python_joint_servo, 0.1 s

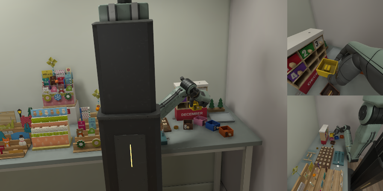R joints 67 -4 127 23 -78 25, 381 -372 151, 58 15 -80, 25 -97 0, 33, tips 19 20 148, 19 90 150, 8 54 76, -14 51 67. Torso joints 665. Base. Camera -1219 -98 781, 94 3 -33, 1 -100 -5
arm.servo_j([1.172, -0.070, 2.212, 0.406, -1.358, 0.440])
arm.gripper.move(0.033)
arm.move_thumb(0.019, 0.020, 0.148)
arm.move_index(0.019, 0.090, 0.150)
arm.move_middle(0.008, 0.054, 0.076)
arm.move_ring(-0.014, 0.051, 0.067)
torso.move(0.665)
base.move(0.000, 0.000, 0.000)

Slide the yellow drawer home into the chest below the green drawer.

arm.servo_j([1.064, -0.079, 2.253, 0.247, -1.329, 0.629])
arm.gripper.move(0.017)
arm.move_thumb(0.021, 0.034, 0.147)
arm.move_index(0.021, 0.077, 0.148)
arm.move_middle(0.008, 0.054, 0.077)
